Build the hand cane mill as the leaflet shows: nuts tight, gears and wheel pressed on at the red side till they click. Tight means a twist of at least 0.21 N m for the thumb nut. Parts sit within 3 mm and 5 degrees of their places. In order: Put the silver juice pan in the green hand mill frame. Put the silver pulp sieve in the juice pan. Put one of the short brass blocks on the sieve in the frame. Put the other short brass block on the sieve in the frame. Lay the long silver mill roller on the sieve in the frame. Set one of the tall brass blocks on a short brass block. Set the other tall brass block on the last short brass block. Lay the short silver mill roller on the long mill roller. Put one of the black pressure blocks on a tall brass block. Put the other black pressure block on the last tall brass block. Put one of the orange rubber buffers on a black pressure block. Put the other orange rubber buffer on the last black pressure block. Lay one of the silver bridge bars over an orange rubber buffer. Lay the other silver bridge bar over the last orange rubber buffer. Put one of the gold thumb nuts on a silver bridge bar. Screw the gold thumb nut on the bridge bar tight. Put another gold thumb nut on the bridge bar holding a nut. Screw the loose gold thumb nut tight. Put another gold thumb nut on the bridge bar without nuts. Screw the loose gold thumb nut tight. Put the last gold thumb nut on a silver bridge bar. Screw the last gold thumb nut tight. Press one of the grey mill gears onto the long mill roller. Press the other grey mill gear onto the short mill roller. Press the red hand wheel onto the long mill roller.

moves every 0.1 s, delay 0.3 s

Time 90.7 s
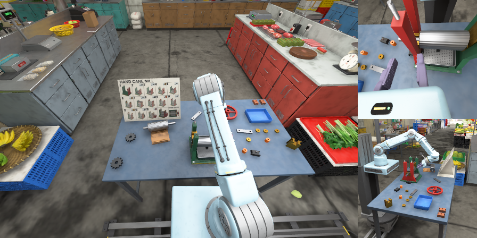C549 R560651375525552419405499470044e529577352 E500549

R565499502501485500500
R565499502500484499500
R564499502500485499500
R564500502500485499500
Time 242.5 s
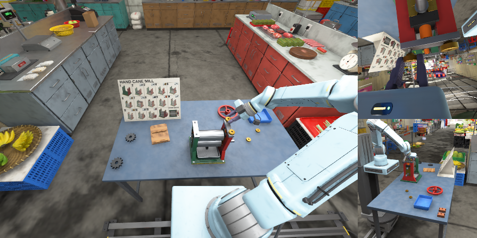C549 R564633360435576499502500400027e608545296 E500549

R497502501500530499500
R496502502499537499500
R497502503499539500500
R497502503499538500500
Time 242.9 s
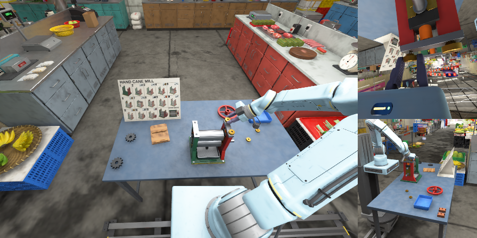C549 R563634360435575512481500402027e607543294 E500549

R497502504499537500500
R498502504499535500500
R499502503498532500500
R499502504499532500500e501502505
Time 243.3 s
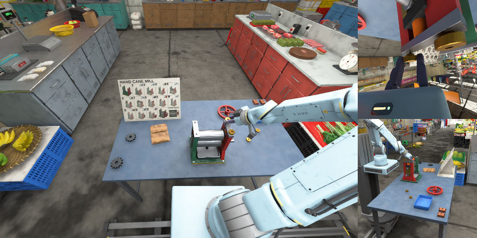C549 R562634362452575545432500427027e604537285 E500549

R500502504499533500500e495500513
R500502504500534500500
R501502505500536500500
R502502505500538501500
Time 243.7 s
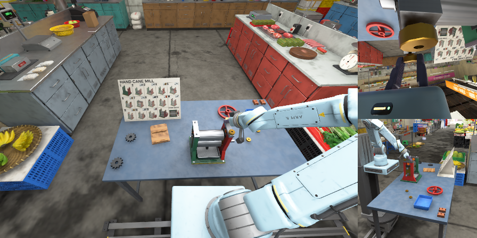C549 R561634363479575562405500468027e606538282 E500549

R502501505500539501500e458489532
R503501505500540501500e457492532
R504501505500540500500e459496531
R505501504501542500500e463500531
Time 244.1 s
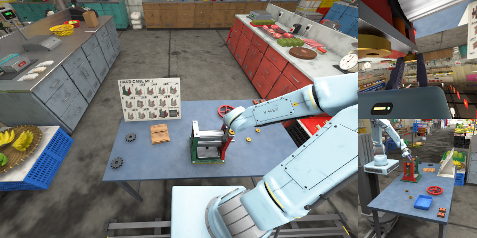C549 R561634364514576564402500521027e595534293 E500549

R506501504501544500500e468505530
R507500503501546500500e473508530
R507500502501546500500e477511528
R508500501502546500500e481512526
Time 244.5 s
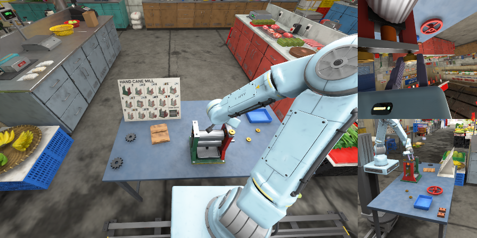C549 R562634366548576544433500574027e577532306 E500549

R508500500502547500500e485513524
R508500499502545500500e493515522
R507500499501541499500e498515519
R505500499501531499500
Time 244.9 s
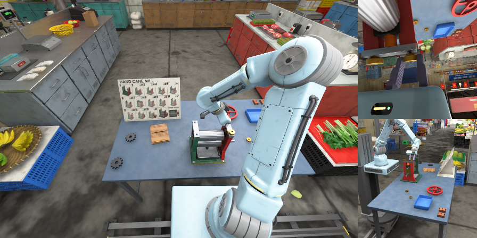C549 R564634366565576502496500600027e566536318 E500549

R504500499501519499500
R503501499501512499500e505505505
R503501499501511499500e525513507
R503500500501508500500e529514506
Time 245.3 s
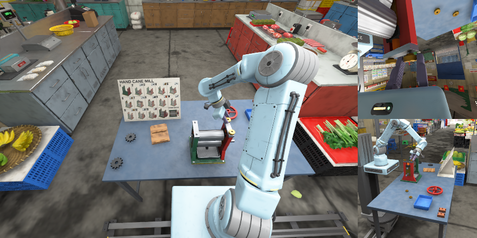C549 R566634366557576468548500588027e564542326 E500549

hold
hold
R502500501501500499515
R502500501501500499513
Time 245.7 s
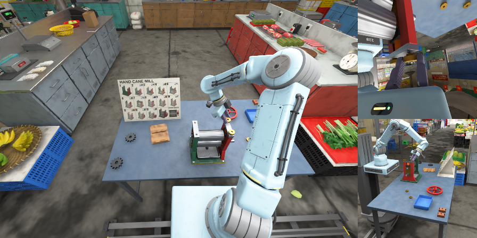C549 R566634366552576461559500580027e571546329 E500549

hold
hold
hold
R500501501502493504500
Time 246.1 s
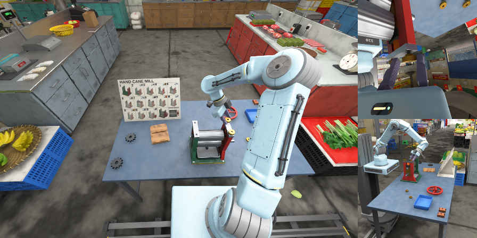C549 R567634366553576461560499580040e572547329 E500549

R500501504504483508500e518496488
R499500504505472512500e528495481
R496501504505464516500e536496476
R493501502503458519500e546501473
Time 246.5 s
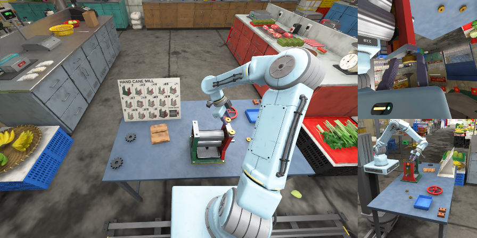C549 R567635366553578467553500585040e573546328 E500549

R492502501500454521500e556512474
R492502499496452521500e562526478
R492501498493452520500e562539484
R492501497490453519500e554547492
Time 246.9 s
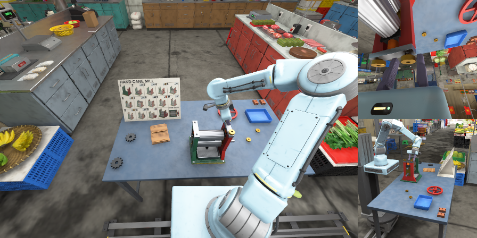C549 R565635368540591499500501600040e588545318 E500549

R493502495487453517500e542550500
R494502494488453511500e529545506
R495501493493452504500e519537508
R496501492498451501500e514532507
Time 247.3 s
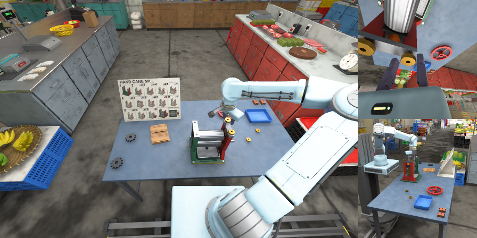C549 R561635367508599506434501575040e613560311 E500549

R498501492499451500500e512530506
R501501493500451500500e511530505
R501501493500451500500e510531505
R503500492499451500500e509530504
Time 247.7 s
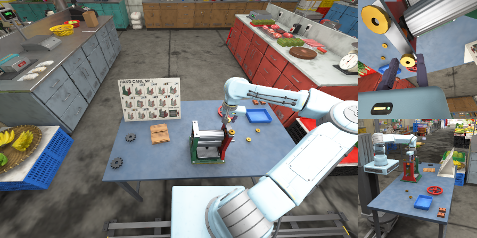C549 R560635364500600500401500512040e623577313 E500549

R504500493499452499500e508530504
R505500494500452500500e506531504
R506501495500451500500e506531503
R507501497500454500500e504529503
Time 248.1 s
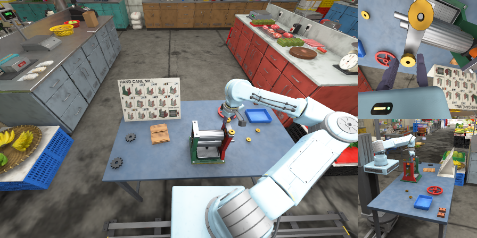C549 R561635360500600500418500442040e628590315 E500549

R506500498499457500500e502526504
R505500499499463500500
R505500500500470500500
R503500500500481500500
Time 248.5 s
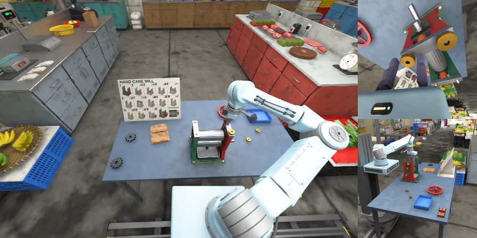C549 R563635358500600500476500403040e630603316 E500549

hold
R500500501
hold
hold
